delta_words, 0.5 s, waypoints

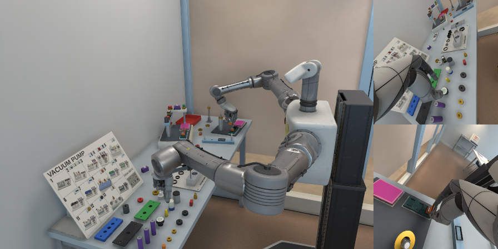R 255 711 1836, -3 99 13, 87 9 -49, 6, tips 16 35 134, 17 66 135, 7 48 68, -11 46 60. L -110 651 945, -1 100 0, 31 0 -95, 18, tips 15 -27 134, 17 -75 135, 7 -47 80, -11 -44 71. Base. Camera 1583, -2 36 93, 100 5 0

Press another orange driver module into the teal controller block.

R right 26 down 33 away 28 tipaway 1 ccw 3 close 6t504536483i507464482m500499500r500500500 L right 0 open 1t500500500i500500501m500500500r500500500 B500500500
